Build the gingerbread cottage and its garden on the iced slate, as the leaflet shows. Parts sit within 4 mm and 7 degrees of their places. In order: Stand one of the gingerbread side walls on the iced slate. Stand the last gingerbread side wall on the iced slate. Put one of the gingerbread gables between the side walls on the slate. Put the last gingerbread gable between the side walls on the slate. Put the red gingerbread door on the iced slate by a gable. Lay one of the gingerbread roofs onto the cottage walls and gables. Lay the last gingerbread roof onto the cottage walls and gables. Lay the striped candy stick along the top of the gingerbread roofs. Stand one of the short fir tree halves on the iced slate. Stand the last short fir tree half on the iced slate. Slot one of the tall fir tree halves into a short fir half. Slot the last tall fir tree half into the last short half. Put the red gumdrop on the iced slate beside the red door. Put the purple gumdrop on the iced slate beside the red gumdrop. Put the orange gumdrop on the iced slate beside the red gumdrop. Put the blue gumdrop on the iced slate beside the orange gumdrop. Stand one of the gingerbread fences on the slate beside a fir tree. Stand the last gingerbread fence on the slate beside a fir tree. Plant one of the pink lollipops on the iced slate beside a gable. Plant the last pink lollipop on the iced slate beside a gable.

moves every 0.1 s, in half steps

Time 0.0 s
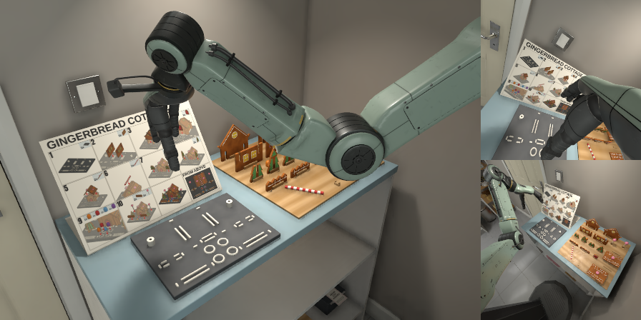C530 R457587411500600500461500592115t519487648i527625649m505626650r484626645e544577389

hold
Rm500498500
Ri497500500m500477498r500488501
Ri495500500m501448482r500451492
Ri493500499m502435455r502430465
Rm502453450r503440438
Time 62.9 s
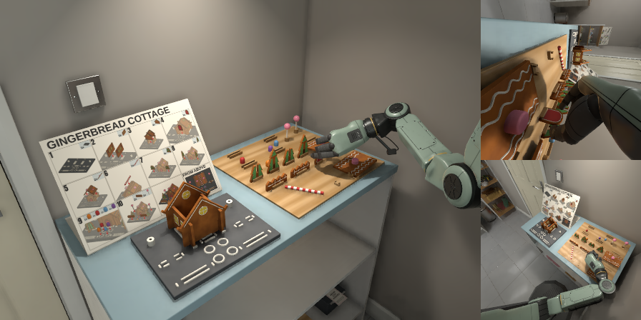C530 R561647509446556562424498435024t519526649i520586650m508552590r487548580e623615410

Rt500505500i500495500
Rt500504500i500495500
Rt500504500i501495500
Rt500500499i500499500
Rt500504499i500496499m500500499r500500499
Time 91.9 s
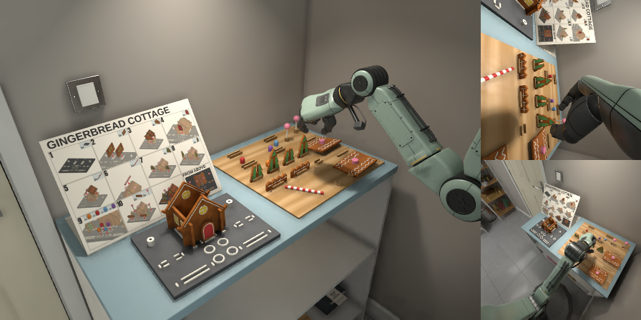C530 R554621502514582555403499525021t519528649i520584650m508552589r487548579e617616405

R536500601490524496500
R536500601490522496500
R536500601490522496500
R537506600490524496500
R536520596492522494500
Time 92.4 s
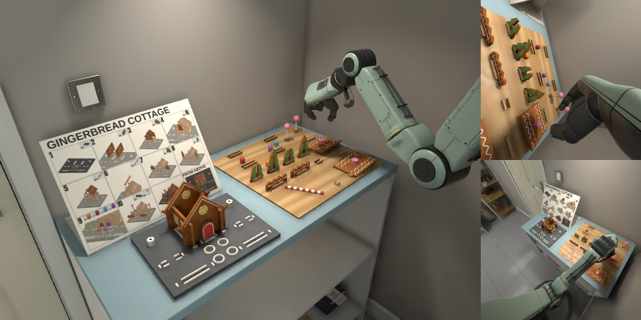C530 R565622528528586542411507545021t519528649i520584650m508552589r487548579e609610427

R528544581493520496500
R520566564494516497500
R512574538497510500500
R502572514500506500500
R499560499
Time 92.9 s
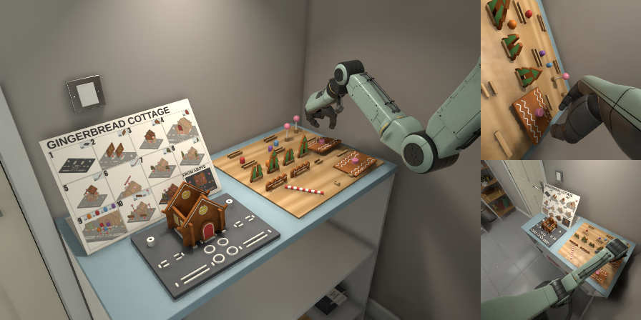C530 R570639542535588532418512556021t519528649i520584650m508552589r487548579e608607434

R497546494
R497526497
R499508499
hold
hold
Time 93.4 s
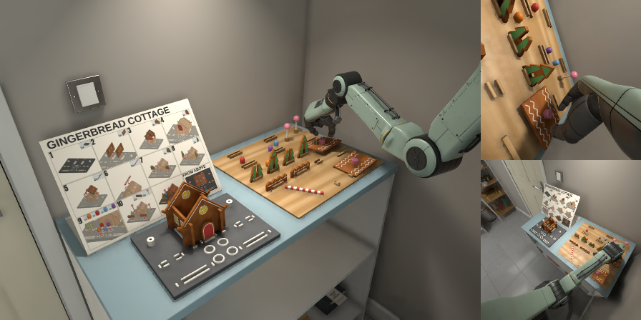C530 R570645542535588533418511556021t519528649i520584650m508552589r487548579e609608432

R496512496499500501500t500501500i500497500
R495522491
R495524491t501505499i501493499m500500499r500500499
R495522491t500502500i500499500m499500500r500500501
R497514494t500503500i500497499r500501500
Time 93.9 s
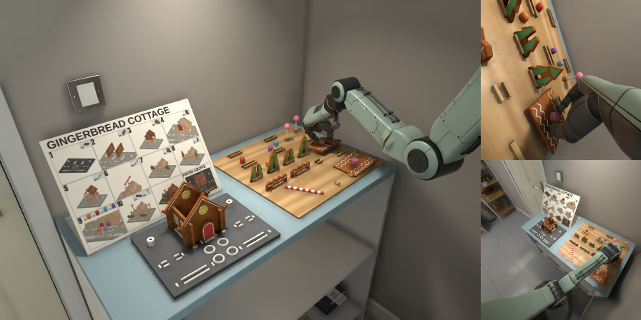C530 R568650540534588533418511556015t520531648i521579650m508552589r487548579e609609430

Rt500500501i500502500m500500501r500500501
Ri500502500
hold
Rt501502500i500500501
Rt500505500i500497501
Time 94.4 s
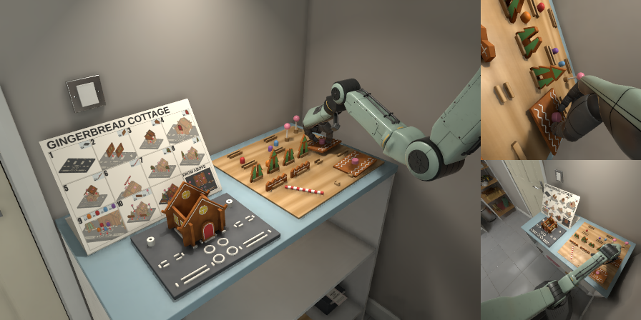C530 R568650540534588533418511556015t519532649i521581650m508552590r487548580e609609430

Rt500506500i500496500
Rt501506500i501493500
Rt501506500i501493500
Rt501500500i501494500
Ri500495499
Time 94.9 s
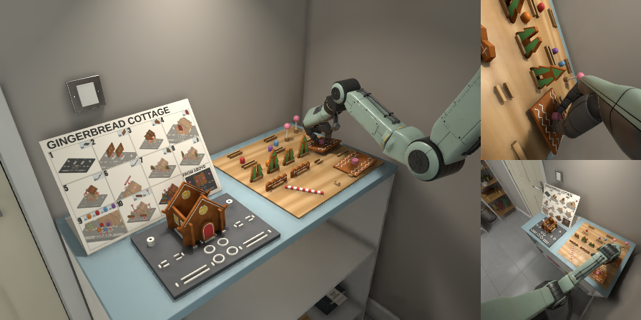C530 R568650540534588533418511556007t518537649i521574651m508552590r487548580e609609430

Rt502507498i501493498m500500499r500500499
Rt502513496i502489496m500500496r500500496
Rt502518495i502486495
R500502500m500500496r500500496
Rt502515496m500500496r500500497
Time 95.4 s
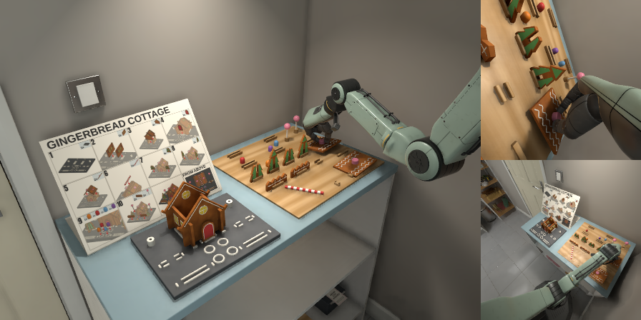C530 R568650540534588533418511556005t518538648i521573650m508552585r487548575e609609430

Rm500500496r500500497
Rm500500496r500500497
Rt503515496m500500496r500501497
R500498500
R500482500m500500496r500501497
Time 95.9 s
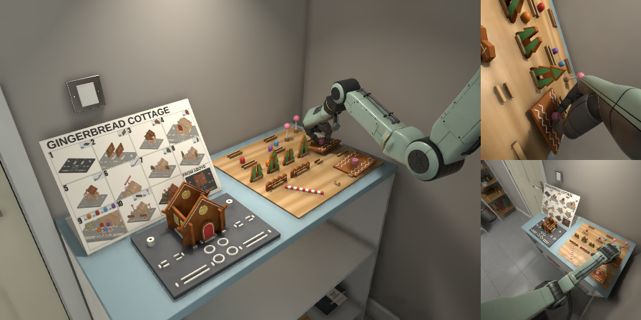C530 R568650540534588533418512556005t519538649i521573650m508553579r487549571e609609430

R500460500t502513497i502488497r500501497
R497438497500498500500t502511497i502489497m500501497
R493426493t502510497i502491497r500501498
R483416483499494499500t502511497i502489496m500501499r500502499
R474412472499492496500t502513496i502487496
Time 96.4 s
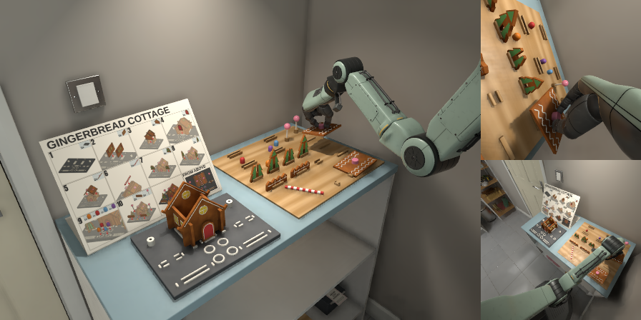C530 R566631537534588534416512553006t519538649i522573650m508554576r487551568e608607433

R461416462499488493500t502514496i502486496
R450428451499484490500t502515496
R444442441499482490500
R438456435499480490500
R432470429497476489500
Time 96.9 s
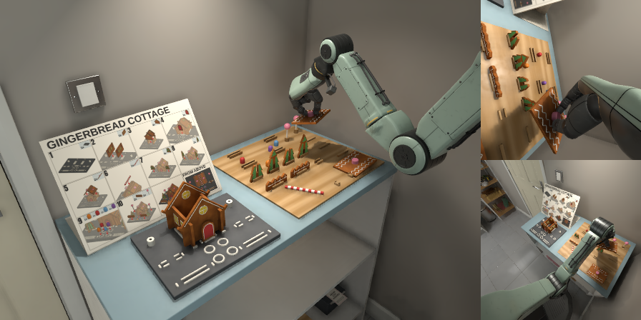C530 R551615522535585540410519538006t519539649i522573650m508554576r487552568e600606433

R430478426497476489500
R431482425497476489500
R431484425497476489500
R430486426499476487500
R430488426499476487500
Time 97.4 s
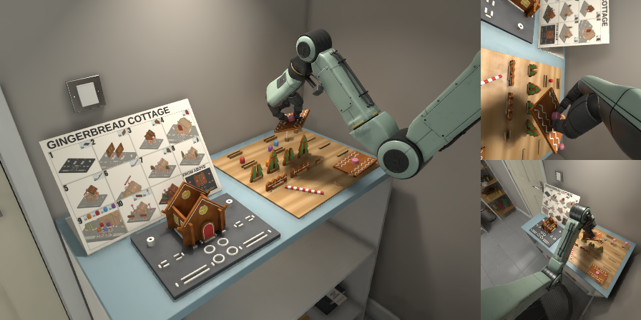C530 R532610502534581547406530516005t519539649i522573650m508554576r487552568e591604428

R430488426497476489500
R430490426497476489500
R431492425499476490500
R433494426499476490500
R433494426497476489500
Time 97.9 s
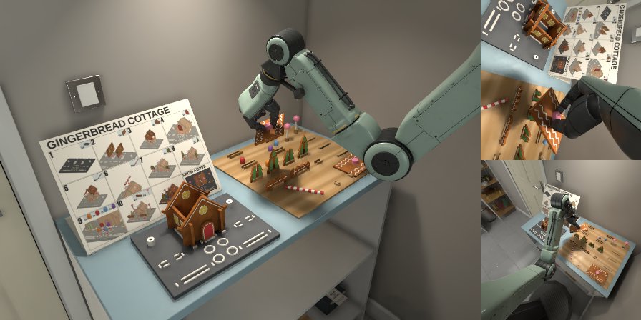C530 R512608482532578554409541495005t519539649i522573650m508554576r487552568e580602423

R430496426497476489500
R431498428499476490500
R433498426499476490500
R433500426499476490500
R433500426499476490500t502513497
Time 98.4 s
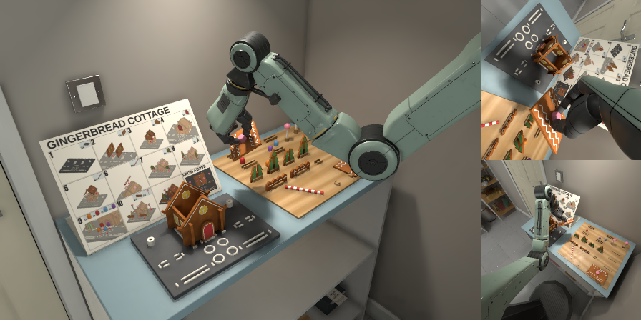C530 R493607463527575560417550475005t519539649i522573650m508554576r487552568e568596416

R433502426497476489500t503514496i502485495
R433504426496476490500
R431506428497476491500
R431506428499476490500
R433506426499476490500
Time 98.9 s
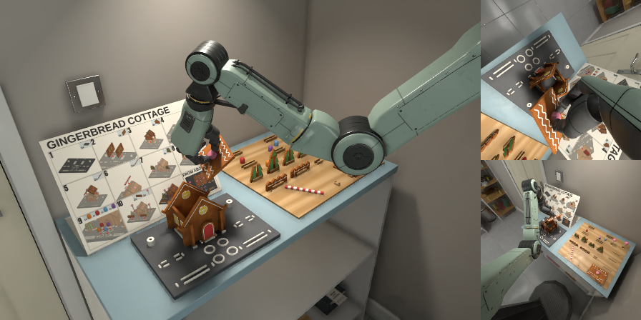C530 R473609443521573565432559457006t519539649i522573650m508554576r487552568e555587408

R433508426497476491500
R433508426497476491500
R435508429499476490500
R439518433499476490500
R445530439497476491500
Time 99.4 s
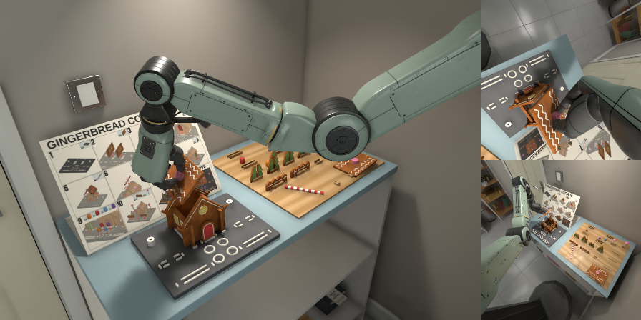C530 R455613423515572568450565443006t519539649i522573650m508554576r487552568e542574400

R466546458497482494500
R488558481499488499500
R504556499499492501500
R511542509
R508522509t502512496i501487496
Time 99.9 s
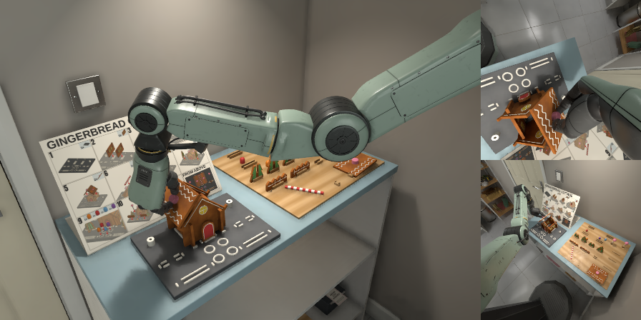C530 R453626420511572569456565439006t519539649i522573650m508554576r487552568e541573398

Rt501508498i500492498
R500500500t501507498i500493498
R500500500t501508498i501492498m500500501
Rt502511497i502489496
R500500503500500497500t502512497i502488496
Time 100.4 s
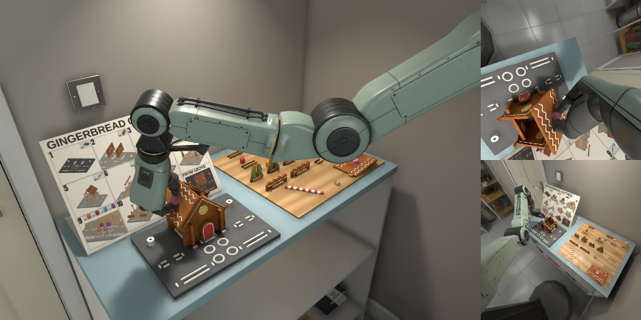C530 R453626420510572569456565438006t519538649i521573650m508554576r487552568e541573398

R501502504503500494500t502513497i502486496
R503504503t502515496i502485496m500500499
R506506503
R507508504
R507506504
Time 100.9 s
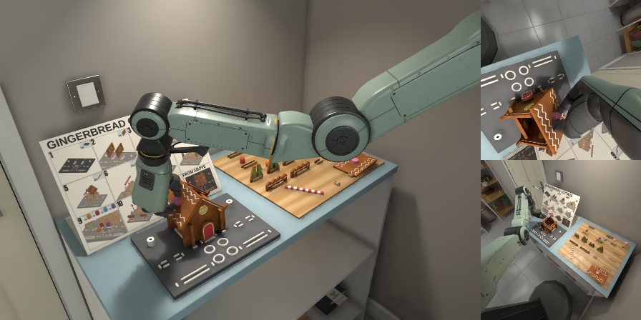C530 R454628421512571570457567439006t519538649i521573651m508554576r487552568e541573398

R507506504
R507506504
R503506503
R501504501
R501502501
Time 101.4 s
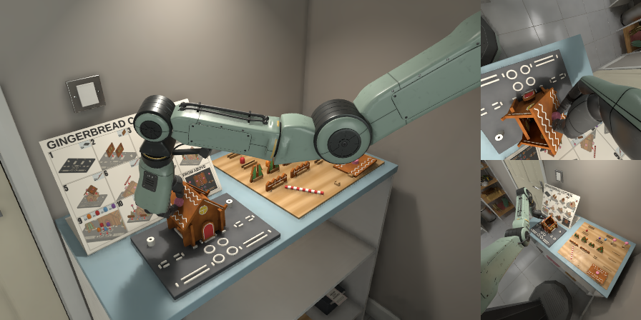C530 R455629422512571570457567439006t519538649i521573651m508554576r487552568e542574398

R500502500
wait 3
Rt500508498i501492498
Rt500501500i500499500
Rt500499500i500501500
hold
Rt500499500
Ri500501500
Rt500495500i499504500
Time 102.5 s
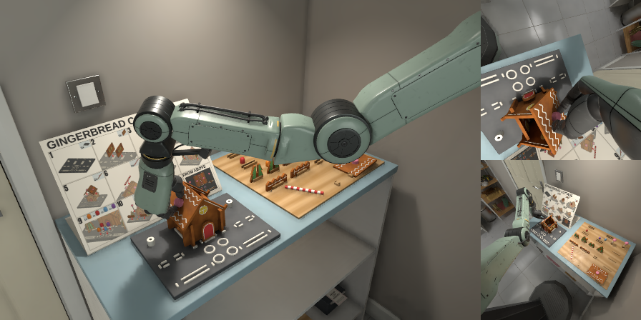C530 R455629422512571570457567439009t519536649i521575651m508554576r487552568e542574398

Rt501493500i499509499m500499506r500498505
Rt501495500i499506499m500499505r500497508
Rm500499509r500497508
Ri500499500m499500505r500499506
Ri500499500m499501505r500499504
